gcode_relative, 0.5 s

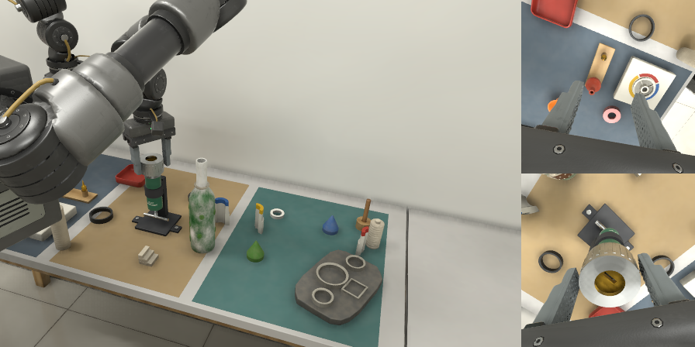R 437 -54 184, 0 0 -100, -96 26 0, 66. L 394 179 251, 0 0 -100, -90 -45 0, 55. Base. Camera -172 -768 710, 72 47 -51, 58 -82 5

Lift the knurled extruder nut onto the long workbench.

T1 G91 G1 X-0.1 Y0.1 Z-0.2 A0.4 B-0.1 C-58.3 S65.5
